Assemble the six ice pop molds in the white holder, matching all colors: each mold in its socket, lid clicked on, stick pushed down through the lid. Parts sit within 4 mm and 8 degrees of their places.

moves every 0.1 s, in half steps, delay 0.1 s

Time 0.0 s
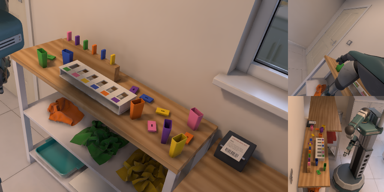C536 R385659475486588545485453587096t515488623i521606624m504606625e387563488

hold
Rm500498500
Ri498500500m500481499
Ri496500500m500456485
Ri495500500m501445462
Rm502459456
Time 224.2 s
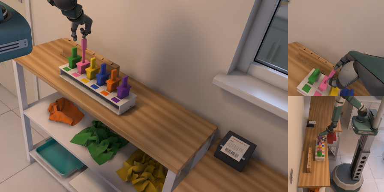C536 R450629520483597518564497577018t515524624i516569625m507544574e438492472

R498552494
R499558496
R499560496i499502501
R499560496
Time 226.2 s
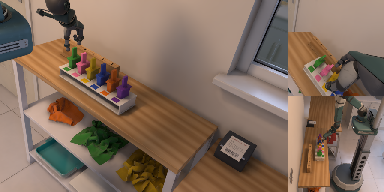C536 R446630506497600502541499591036t515512624i515583626m507544574e436490470

R489484478494490495500
R495492489
R499498496498498499500
hold
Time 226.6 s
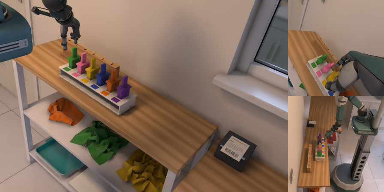C536 R444628502500600500537500593036t515512624i515582626m507544574e435487468

R501500502500500500500
hold
hold
hold
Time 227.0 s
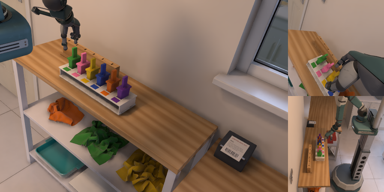C536 R444628503500600500536500593036t515512624i515582626m507544574e435487468

hold
hold
hold
hold
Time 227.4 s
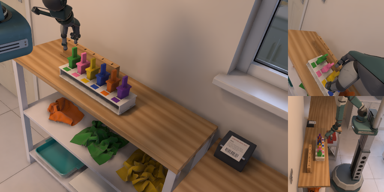C536 R444628503500600500536500593036t515512624i515582626m507544574e435487468

done
